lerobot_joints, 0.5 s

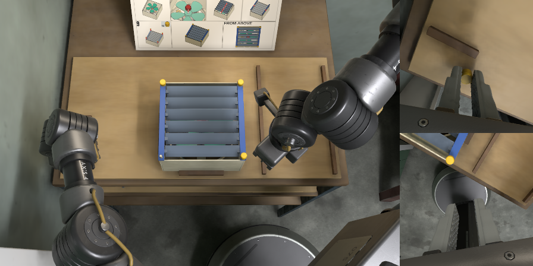R joints 133 22 -96 132 -69 36 24, 355 -127 256, 0 0 -100, 1 -100 0, 22. L joints 99 2 -133 43 -65 37 -72, 688 188 40, 0 0 -100, -46 -89 0, 14. Torso joints 725. Base. Camera 308 141 1045, 22 -22 -95, -68 -74 1
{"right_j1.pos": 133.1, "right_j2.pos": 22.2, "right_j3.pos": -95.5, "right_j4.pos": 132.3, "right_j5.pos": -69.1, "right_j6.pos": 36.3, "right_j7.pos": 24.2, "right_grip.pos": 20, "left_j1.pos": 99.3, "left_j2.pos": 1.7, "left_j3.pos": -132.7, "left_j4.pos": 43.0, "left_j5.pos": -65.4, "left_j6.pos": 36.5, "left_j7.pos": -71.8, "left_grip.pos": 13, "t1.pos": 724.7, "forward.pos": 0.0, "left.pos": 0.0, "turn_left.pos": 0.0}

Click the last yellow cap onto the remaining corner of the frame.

{"right_j1.pos": 133.1, "right_j2.pos": 22.2, "right_j3.pos": -95.5, "right_j4.pos": 132.3, "right_j5.pos": -69.1, "right_j6.pos": 36.3, "right_j7.pos": 24.2, "right_grip.pos": 20, "left_j1.pos": 109.1, "left_j2.pos": 6.2, "left_j3.pos": -119.3, "left_j4.pos": 68.3, "left_j5.pos": -71.5, "left_j6.pos": 27.6, "left_j7.pos": -62.2, "left_grip.pos": 0, "t1.pos": 724.7, "forward.pos": 0.0, "left.pos": 0.0, "turn_left.pos": 0.0}
